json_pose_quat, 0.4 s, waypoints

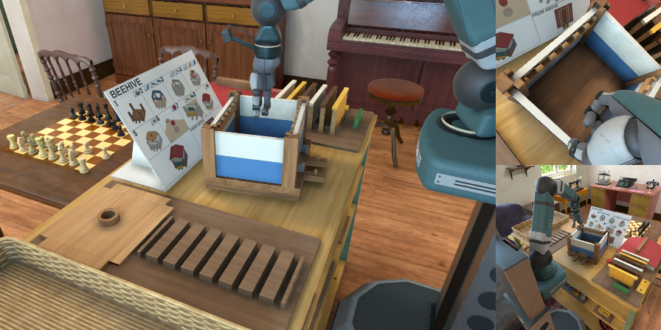R 520 199 235, -12 59 -80, 15 -78 -60, 9, tips 18 54 119, 23 76 94, 5 80 101. Base. Camera 192 964 611, 35 -77 -53, -91 -42 0
{"arm": {"position": [0.520, 0.199, 0.235], "rotation": [0.316, -0.944, -0.092, 0.030], "gripper": 0.009, "thumb": [0.018, 0.054, 0.119], "index": [0.023, 0.076, 0.094], "middle": [0.005, 0.080, 0.101]}, "base": [0.000, 0.000, 0.000]}

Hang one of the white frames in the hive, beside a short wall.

{"arm": {"position": [0.533, 0.089, 0.234], "rotation": [0.315, -0.941, 0.116, -0.040]}}
